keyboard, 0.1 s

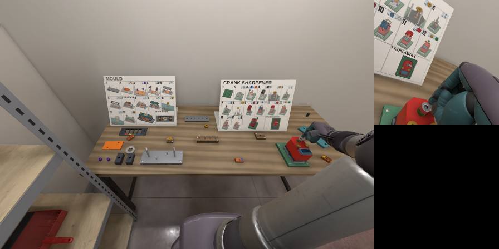R 555 504 429, 2 94 34, 33 -33 88, 0, tips 21 44 80, 18 48 125, 6 44 74, -10 40 66, -23 38 60. Base. Head 0 45. Camera 1417, 0 71 71, 100 0 0

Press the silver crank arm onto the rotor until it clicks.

-
